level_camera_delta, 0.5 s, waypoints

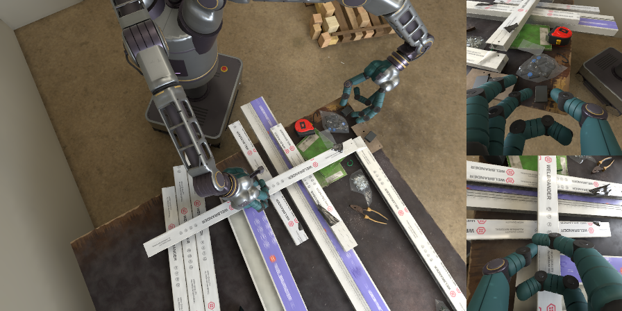R 102 1098 144, 50 87 5, 44 -20 -88, 52, tips 0 -30 234, 37 -13 213, 0 50 235, -37 -35 156. L 549 1140 544, -55 69 -47, -65 1 76, 44, tips 0 30 232, 37 -78 235, 0 -42 237, -37 35 156. Camera 1175, 0 97 26, 100 0 0

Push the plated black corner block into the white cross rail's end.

R496511498498499501485t500503500i500501500m500488498r500500500 L507510505488496512498t500498500i500499500m500500498r500500500
